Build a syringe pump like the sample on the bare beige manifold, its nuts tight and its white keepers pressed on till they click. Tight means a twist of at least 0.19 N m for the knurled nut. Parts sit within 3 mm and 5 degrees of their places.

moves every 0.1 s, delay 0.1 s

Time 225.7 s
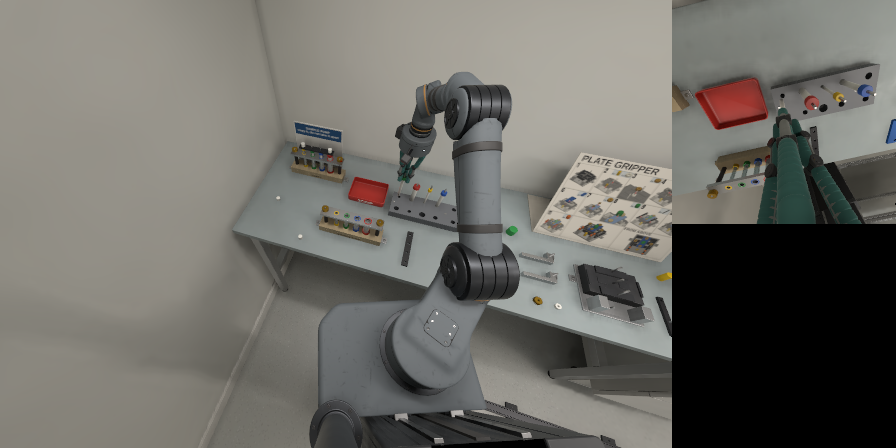C558 R562669405500600500598500522016e564568352

R465487477e485485481
R461485474
R460485473
R459485473
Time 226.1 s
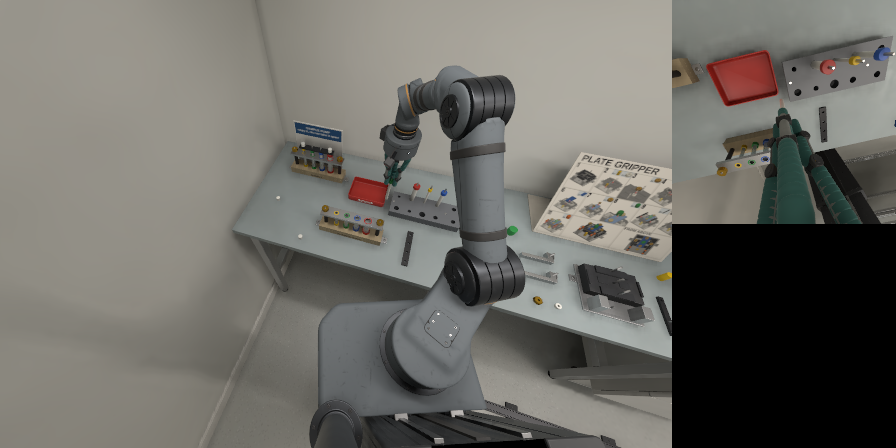C558 R546662395501600501598499522016e556560343

R459485473
R458484473
R459484473499500501500
R460485473
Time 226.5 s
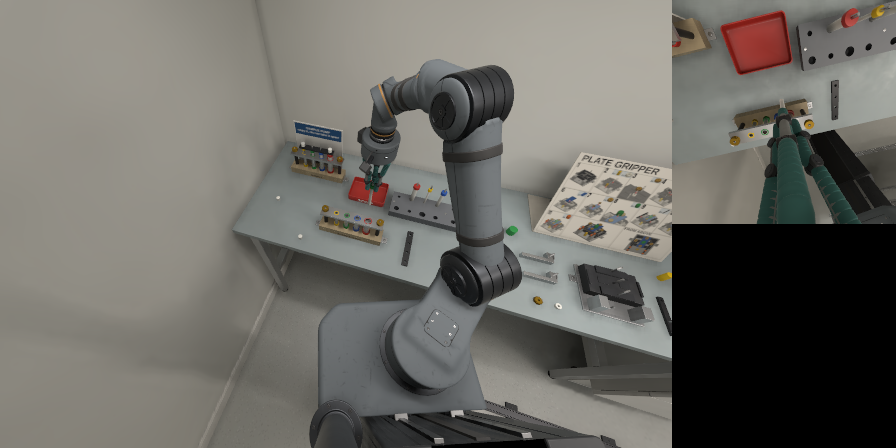C558 R528655383500600501598500521016e548554335

R462487474
R467492478
R475497484
R486502491
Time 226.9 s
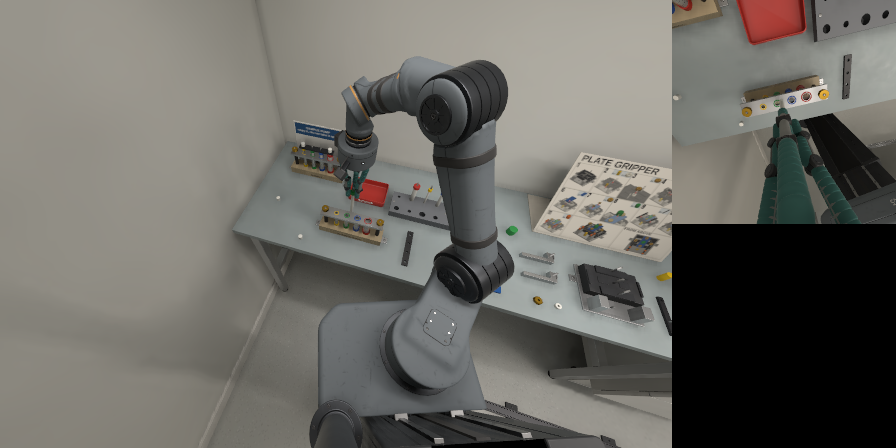C558 R513651374500600500598500521016e542550329

R494505497
R498505499
R500503500
hold
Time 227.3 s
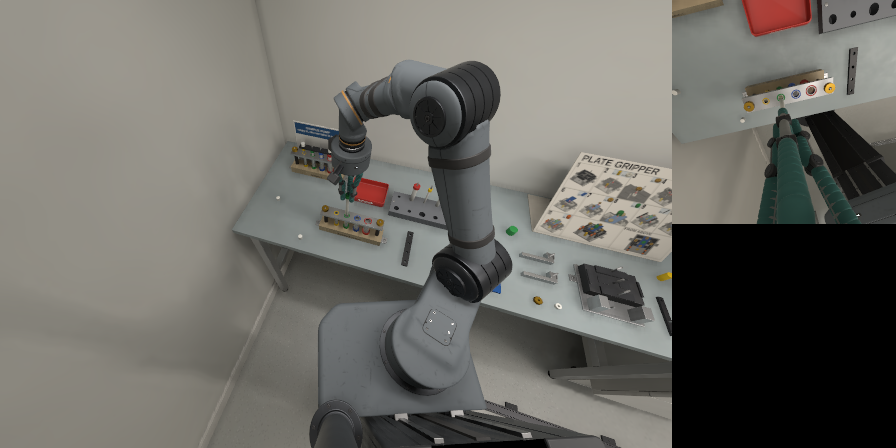C558 R511653373500600500598500521016e541551329

R500501500
R500501500
hold
hold
hold
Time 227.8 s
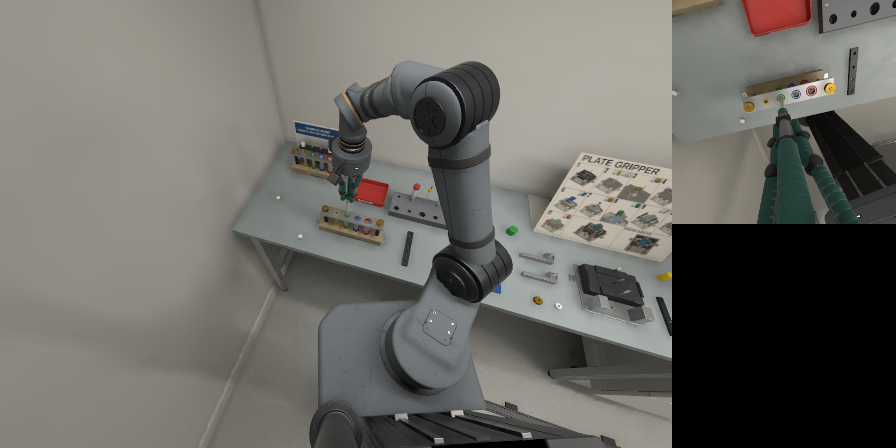C558 R512653373500600500598500521016e541551330

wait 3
R500503501
R500505502499500500500
R501505502
R500503501
R500503500
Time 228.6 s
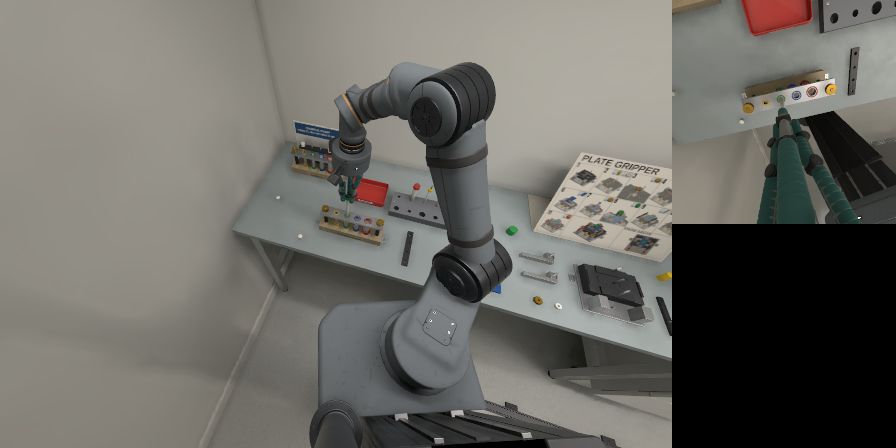C558 R512655373500600499598500522016e540552331

R500505499
R500506500
R500505500
R500505500
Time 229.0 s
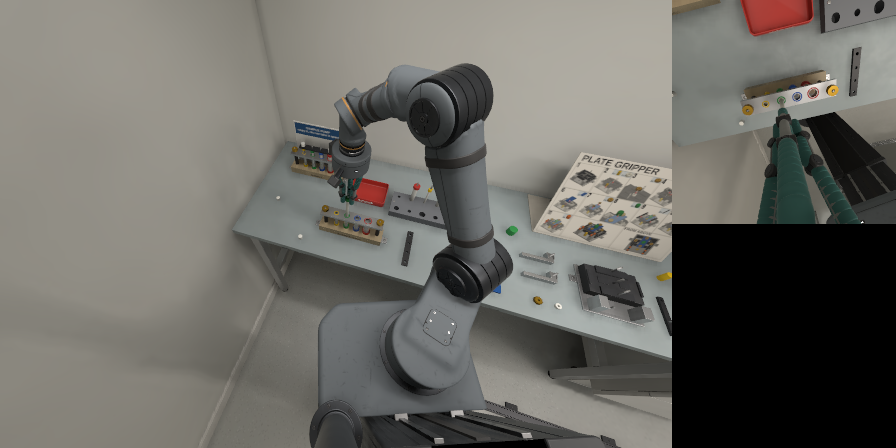C558 R512657373500600499598500521016e540553332

R500504500
R500502500
R500501500
hold
